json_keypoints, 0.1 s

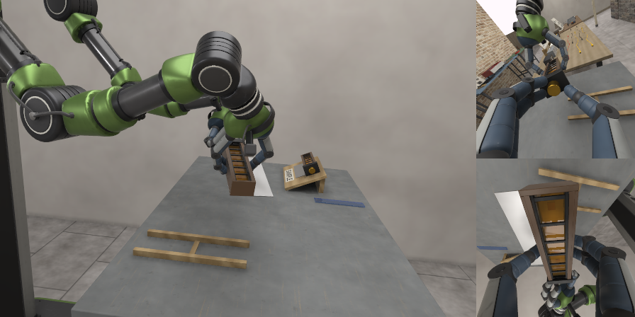R 698 -251 209, -16 49 -86, -96 -27 3, 38, tips 0 -26 145, 12 28 146, -12 28 146. L 664 -147 234, 25 -94 -25, -84 -8 -54, 26, tips 0 22 145, 12 -21 146, -12 -21 147. Base. Camera 753 -922 408, -8 96 -27, 99 10 7
{"right": {"points": [716.6, -309.2, 312.4, 725.3, -243.1, 208.6, 669.9, -258.5, 210.0], "thumb": [0.0, -26.2, 144.9], "index": [11.5, 28.5, 145.9], "middle": [-11.5, 28.4, 146.3]}, "left": {"points": [634.4, -35.0, 264.1, 645.0, -149.0, 221.6, 683.6, -145.4, 246.3], "thumb": [0.0, 22.0, 145.2], "index": [11.5, -20.9, 146.1], "middle": [-11.5, -21.3, 146.7]}, "base": [0.0, 0.0, 0.000]}

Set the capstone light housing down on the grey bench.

{"right": {"points": [705.9, -312.3, 313.9, 717.8, -245.6, 212.5, 676.4, -256.0, 209.8], "thumb": [0.0, 1.7, 133.0], "index": [11.5, 4.8, 138.5], "middle": [-11.5, 3.3, 137.4]}, "left": {"points": [635.1, -34.2, 264.6, 642.0, -152.8, 235.7, 686.4, -140.7, 233.5], "thumb": [0.0, 22.1, 145.7], "index": [11.5, -20.6, 146.0], "middle": [-11.5, -21.4, 146.9]}}
